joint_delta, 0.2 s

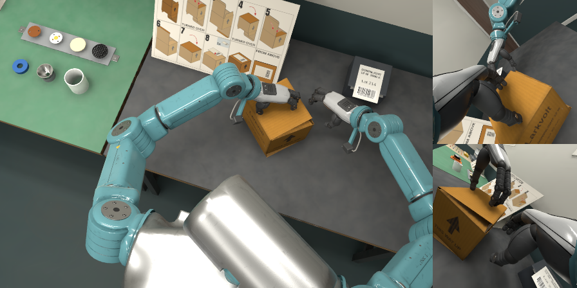R joints 63 36 -71 78 91 -35 -25, 569 -100 938, 7 28 -96, 60 75 27, 62, tips 15 8 124, 21 86 125, 4 85 125. L joints 52 22 -49 89 63 -61 -19, 525 21 974, 8 -16 -98, -44 88 -18, 74, tips 16 0 124, 21 -89 125, 4 -89 125. Torso joints 368. Base. Camera 10 18 2102, 30 11 -95, 33 -94 0

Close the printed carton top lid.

R500500500499500500500501t500500500i500500500m500500500 L497501500500500503498501t500500500i500500500m501501500 B500500500
